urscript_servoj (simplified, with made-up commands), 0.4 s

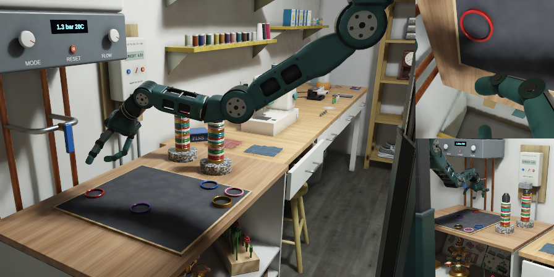R joints 2 48 52 -13 -51 -129, 754 -4 129, 35 28 -90, -75 65 -9, 95, tips 0 -81 152, -2 -1 144, -73 42 153. Torso joints 683. Base. Camera 224 960 523, 21 -93 -30, -98 -22 0
servoj([0.0410, 0.8406, 0.9140, -0.2277, -0.8889, -2.2572])
rq_move(91)
set_thumb([0.000, -0.081, 0.152])
set_index([-0.002, -0.001, 0.144])
set_middle([-0.073, 0.042, 0.153])
set_torso([0.683])
set_base([0.000, 0.000, 0.0000])

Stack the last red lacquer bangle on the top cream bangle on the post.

servoj([0.0407, 0.8450, 0.9244, -0.2258, -0.9035, -2.2608])
set_torso([0.660])
